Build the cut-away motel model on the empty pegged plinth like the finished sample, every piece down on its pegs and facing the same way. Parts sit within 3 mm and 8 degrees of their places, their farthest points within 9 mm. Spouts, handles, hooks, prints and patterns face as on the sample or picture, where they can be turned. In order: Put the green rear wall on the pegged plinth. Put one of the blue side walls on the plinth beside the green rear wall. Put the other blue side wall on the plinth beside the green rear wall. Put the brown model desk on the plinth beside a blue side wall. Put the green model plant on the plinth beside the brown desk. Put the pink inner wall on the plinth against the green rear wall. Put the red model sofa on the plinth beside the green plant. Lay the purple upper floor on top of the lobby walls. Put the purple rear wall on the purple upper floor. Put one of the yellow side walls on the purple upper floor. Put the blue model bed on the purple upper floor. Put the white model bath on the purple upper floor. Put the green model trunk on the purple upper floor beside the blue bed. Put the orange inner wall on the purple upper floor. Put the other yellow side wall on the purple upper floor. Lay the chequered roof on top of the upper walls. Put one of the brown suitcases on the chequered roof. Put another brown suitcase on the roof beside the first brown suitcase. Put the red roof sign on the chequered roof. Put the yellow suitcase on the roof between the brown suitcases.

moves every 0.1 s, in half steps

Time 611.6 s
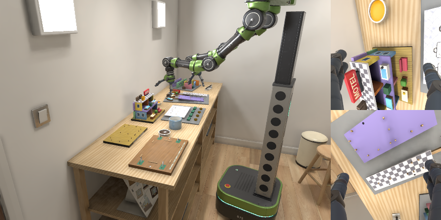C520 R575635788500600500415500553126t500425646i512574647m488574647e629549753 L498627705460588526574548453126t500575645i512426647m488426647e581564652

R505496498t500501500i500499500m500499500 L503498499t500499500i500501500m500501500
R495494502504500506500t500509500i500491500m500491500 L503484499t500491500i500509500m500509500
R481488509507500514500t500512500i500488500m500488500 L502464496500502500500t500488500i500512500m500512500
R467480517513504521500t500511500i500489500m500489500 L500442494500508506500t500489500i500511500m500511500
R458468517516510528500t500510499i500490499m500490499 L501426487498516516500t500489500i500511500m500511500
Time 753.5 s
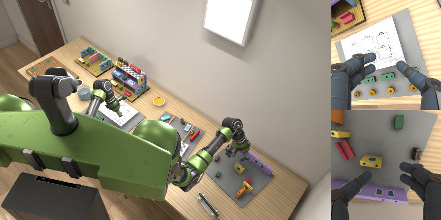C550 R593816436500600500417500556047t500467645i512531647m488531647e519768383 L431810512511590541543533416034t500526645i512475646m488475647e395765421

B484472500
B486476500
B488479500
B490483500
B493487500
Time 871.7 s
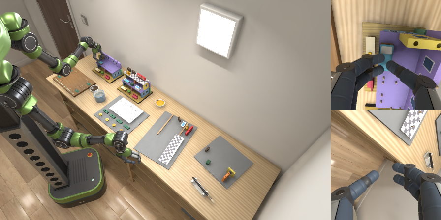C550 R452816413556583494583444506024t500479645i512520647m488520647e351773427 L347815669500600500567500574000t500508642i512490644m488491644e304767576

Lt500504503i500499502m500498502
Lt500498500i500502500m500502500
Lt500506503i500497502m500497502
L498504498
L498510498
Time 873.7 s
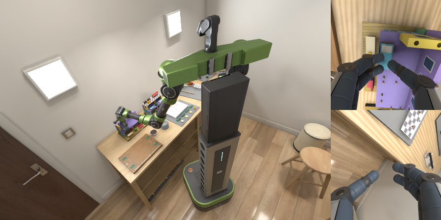C541 R616761609506583556494445583024t500479645i512520647m488520647e602717508 L360760504500600500426500567005t500512645i512489647m488490646e453711461

hold
L502476498t500505500i500496500m500495500
L502454498500502500500t500513500i500488500m500487500
L502420498500506500500t500520500i500480500m500479500
L504398496500512500500t500522500i500478500m500477500
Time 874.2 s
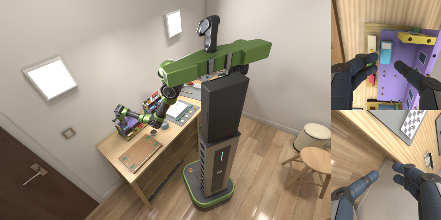C541 R616761610506583556494444583024t500479645i512520647m488520647e602717508 L360754504500600500427500568027t500523646i512479647m488479647e452711461

L506384492500522500500i500484500
L508386490500534500500
L508406488500542500500
L508432486500546500500m500499500
L508458486500548500500
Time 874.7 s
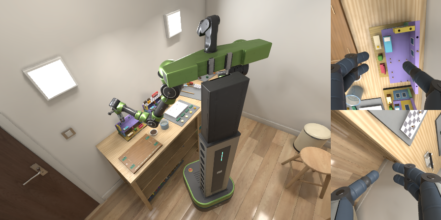C541 R616761609506583556494444583024t500479645i512520647m488520647e602717508 L361732502499600500447500585058t500538645i512463647m488463646e447708462

L508476486500548500500
L508486486500548500500
L510492486500548500500
L510496486500548498500
L510500486500548498500
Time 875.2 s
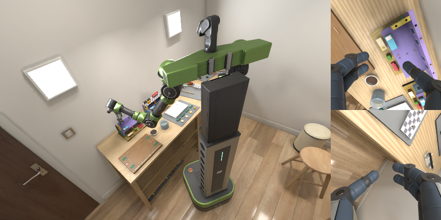C541 R616761609506583556494444583024t500479645i512520647m488520647e602717508 L362730500500600500480500598058t500538645i512463647m488463646e443706460

L508500486500548498500
L508498486500548500500
L508498488500546500500
L508498488500542500500
L508498490500534500500
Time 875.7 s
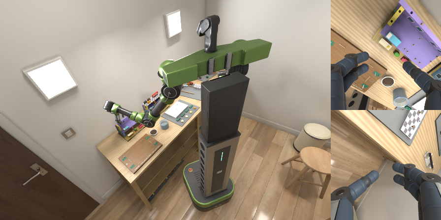C541 R616761609506583556494444583024t500479645i512520647m488520647e602717508 L364730497500600500514500599058t500538645i512463647m488463647e440704459

L506498492500524500500
L506496496500514500500
hold
L502498498
hold
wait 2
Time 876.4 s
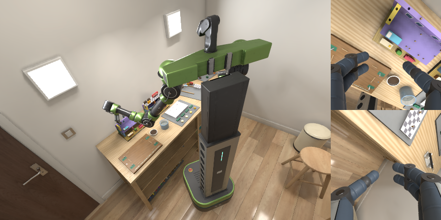C541 R616761609506583556494444583024t500479645i512520647m488520647e602717508 L364730497500600500522500597058t500538645i512463647m488463646e439703459

hold
L504498498
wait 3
B500500499
B505495493
B513486481
L506498502 B523474467
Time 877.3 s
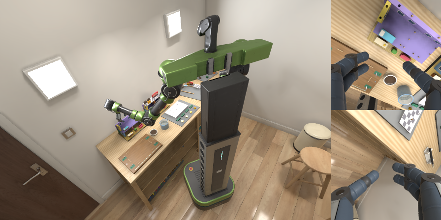C541 R623760610509582556497444583024t500479645i512520647m488520647e605717510 L367730505500600500526500597058t500538645i512463647m488463647e441704465

B531465454
B538457444
B542452438
B543450436
B542451437
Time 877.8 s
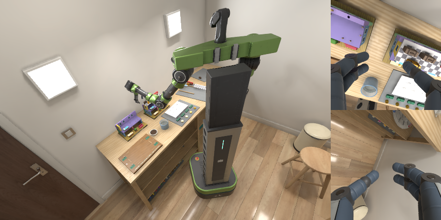C541 R674762619519583552514445582024t500479645i512520647m488520647e633717522 L403730570499600499545501589058t500538645i512463647m488463647e463704510

B538455441
B533462449
L498498492 B526471460
B518480473
B509490487
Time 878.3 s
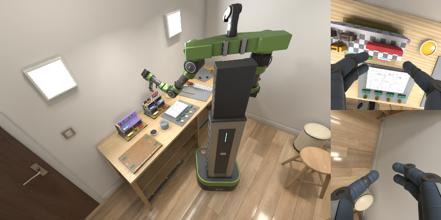C541 R711762616527583549526445579024t500479645i512520647m488520647e657718527 L435730607499600499558501582058t500538645i512463647m488463647e488704543

B507496492
B513495485
B525489472
B536482461
B545477452
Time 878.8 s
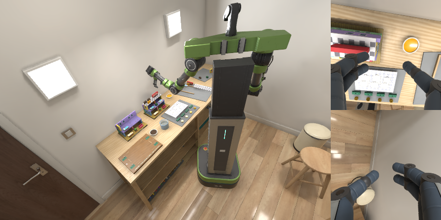C541 R726760614532582547533444576024t500479645i512520647m488520647e666717531 L450730629500600501565499576058t500538645i512463647m488463647e498704560

B551474445
B554472440
B554472440
B551473443
B546476448
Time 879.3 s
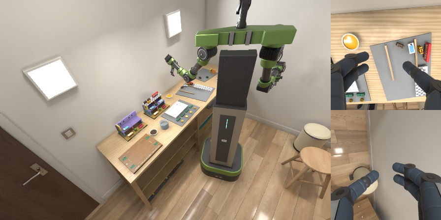C541 R768761609540583539548445568024t500479645i512520647m488520647e690718539 L501730681499600500579501561058t500538645i512463647m488463647e532704601

B540480455
B531485465
B521490476
B510495489
hold
